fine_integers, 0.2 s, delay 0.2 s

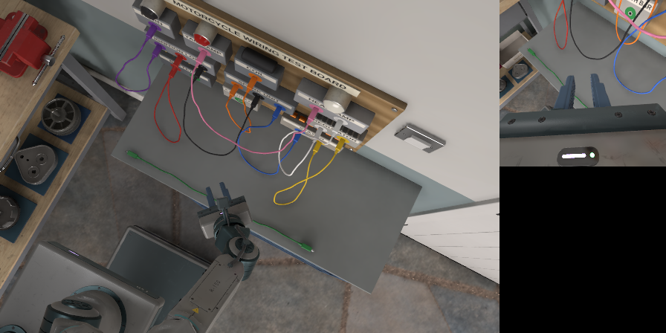R 473 -133 187, 50 54 -67, 73 -69 -1, 23. Base. Camera 398 -256 1335, 14 7 -99, 45 -89 0
47321,-13312,18729,-24003,-10297,-10548,2333,0,0,0

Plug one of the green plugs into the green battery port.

47159,-3511,14194,-21588,-13294,-9480,2333,-6,0,-3
